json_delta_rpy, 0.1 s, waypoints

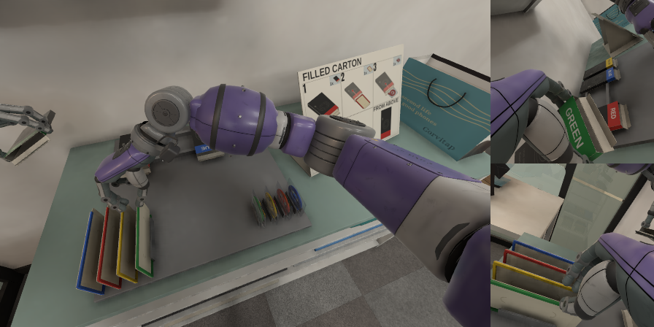R 436 134 128, -20 16 -97, 13 98 14, 14, tips 15 32 124, 24 61 125, 6 61 126, -10 41 65. L 627 333 191, 11 -32 -94, -32 89 -34, 84, tips 16 2 125, 24 -97 126, 6 -97 125, -10 -43 56. Base. Head -19 49. Camera 166 -25 489, 62 -21 -76, -32 -95 0

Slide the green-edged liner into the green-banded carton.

{"right": {"position": {"x": 0.0, "y": 0.0, "z": -8.0}, "rotation": {"roll": 0.2, "pitch": -0.1, "yaw": -0.1}, "index": {"index_x": 0.0, "index_y": 0.1, "index_z": 0.0}, "middle": {"middle_x": 0.0, "middle_y": 0.1, "middle_z": 0.1}, "ring": {"ring_x": 0.0, "ring_y": -0.9, "ring_z": 0.9}}, "left": {"position": {"x": 0.2, "y": -0.1, "z": -0.1}, "rotation": {"roll": -0.2, "pitch": -0.2, "yaw": 0.0}, "grip": 0.72, "thumb": {"thumb_x": -0.2, "thumb_y": -6.8, "thumb_z": 0.4}, "index": {"index_x": -0.2, "index_y": 4.6, "index_z": 0.9}, "middle": {"middle_x": -0.1, "middle_y": 2.3, "middle_z": -0.2}, "ring": {"ring_x": 0.0, "ring_y": 0.9, "ring_z": 0.5}}, "base": {"forward": 0.6, "left": 0.4, "turn_left": 0.0}, "head": {"pan": 0.0, "tilt": -0.5}}
